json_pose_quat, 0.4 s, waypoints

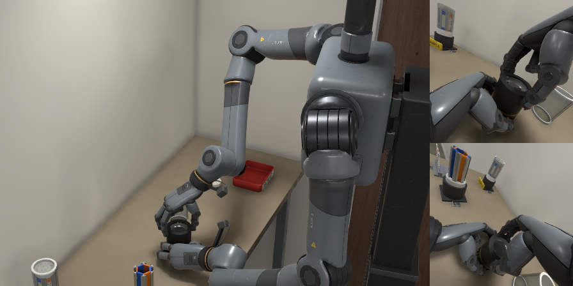R 447 -1 88, -1 0 -100, 89 45 -1, 59, tips 15 11 124, 27 86 125, 6 87 124, -14 43 56. L 448 2 24, 38 -77 -51, -90 -44 0, 60, tips 17 -8 124, 27 -85 124, 6 -85 124, -13 -42 57. Camera 0 1388 1198, 22 -84 -50, -96 -26 3
{"right": {"position": [0.447, -0.001, 0.088], "rotation": [0.006, -0.525, -0.851, 0.003], "gripper": 0.059, "thumb": [0.015, 0.011, 0.124], "index": [0.027, 0.086, 0.125], "middle": [0.006, 0.087, 0.124], "ring": [-0.014, 0.043, 0.056]}, "left": {"position": [0.448, 0.002, 0.024], "rotation": [0.262, 0.736, -0.460, 0.422], "gripper": 0.060, "thumb": [0.017, -0.008, 0.124], "index": [0.027, -0.085, 0.124], "middle": [0.006, -0.085, 0.124], "ring": [-0.013, -0.042, 0.057]}}

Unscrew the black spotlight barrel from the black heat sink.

{"right": {"position": [0.449, 0.001, 0.091], "rotation": [0.006, -0.142, -0.990, -0.005], "gripper": 0.044, "thumb": [0.020, 0.045, 0.117], "index": [0.026, 0.070, 0.124], "middle": [0.006, 0.071, 0.121], "ring": [-0.013, 0.043, 0.056]}, "left": {"position": [0.447, 0.002, 0.023], "rotation": [0.262, 0.735, -0.461, 0.421], "gripper": 0.046, "thumb": [0.020, -0.046, 0.116], "index": [0.025, -0.063, 0.121], "middle": [0.006, -0.065, 0.120], "ring": [-0.013, -0.042, 0.056]}}
